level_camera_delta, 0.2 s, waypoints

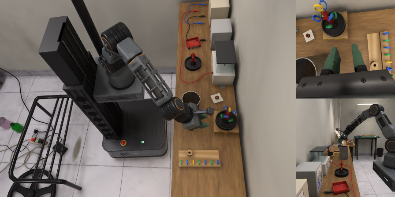R 94 871 401, 63 77 4, 2 4 -100, 29. Base. Camera 1028, -13 84 52, 99 15 0

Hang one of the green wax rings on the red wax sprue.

R509553389499501501500
